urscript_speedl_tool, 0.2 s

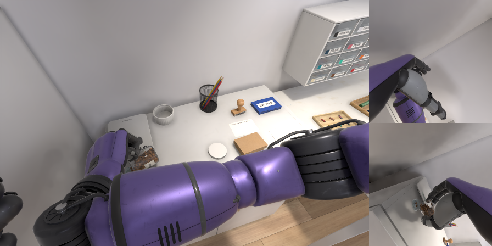R -194 541 338, 36 80 48, -50 -27 82, 59, tips 27 38 218, 42 121 219, 11 123 219, -18 75 98, -39 73 89. L -107 135 5, 50 -14 85, 86 0 -50, 168, tips 26 18 216, 37 -182 218, 7 -183 219, -22 -184 213, -49 -181 180. Camera 595, -5 73 68, 100 6 0

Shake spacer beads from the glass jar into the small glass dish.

speedl(in_tool([-0.005, 0.006, 0.002, 0.00, 0.00, 0.00]), a=5) # right
rq_move(189) # right
set_thumb([0.000, 0.000, 0.000]) # right
set_index([0.000, 0.000, 0.000]) # right
set_middle([0.000, 0.000, 0.000]) # right
set_ring([0.000, 0.000, 0.000]) # right
set_little([0.000, 0.000, 0.000]) # right
speedl(in_tool([0.000, 0.000, 0.000, 0.00, 0.00, 0.00]), a=5) # left
rq_move(0) # left
set_thumb([0.000, 0.000, 0.000]) # left
set_index([0.000, 0.000, 0.000]) # left
set_middle([0.000, 0.000, 0.000]) # left
set_ring([0.000, 0.000, 0.000]) # left
set_little([0.000, 0.000, 0.000]) # left
